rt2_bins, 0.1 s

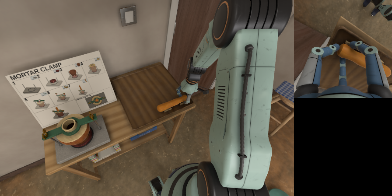R 399 -212 31, 0 -2 -100, -8 100 -2, 36, tips 0 -19 147, 25 14 148, -27 14 148. Base. Camera 39 183 706, 54 -22 -82, -38 -93 0

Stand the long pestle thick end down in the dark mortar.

0 128 128 128 128 128 128 255 128 135 124 119 123 121 137 123 121 128 128 128
